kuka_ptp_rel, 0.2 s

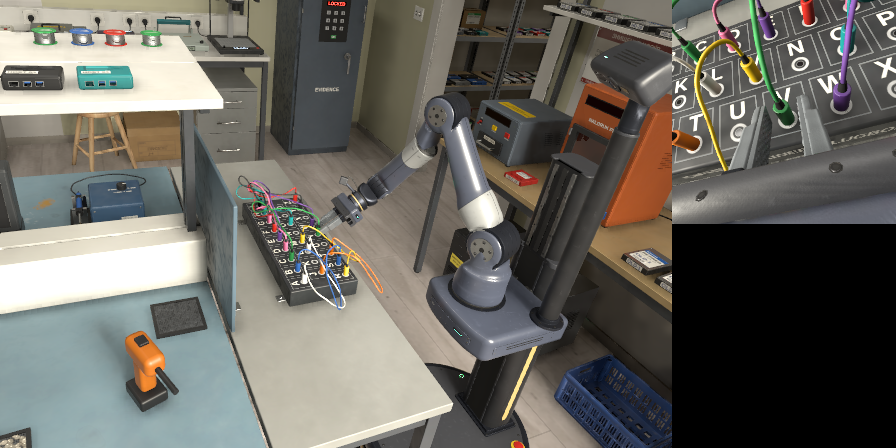R joints 68 43 102 -95 -50 45, 391 -368 77, 83 0 -56, -1 -100 -1, 26. Torso joints 471. Base. Camera 997 852 924, -40 -75 -52, -91 41 12

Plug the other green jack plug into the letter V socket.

PTP_REL {A1 1.21, A2 -1.78, A3 0.69, A4 -1.80, A5 -0.82, A6 1.29}
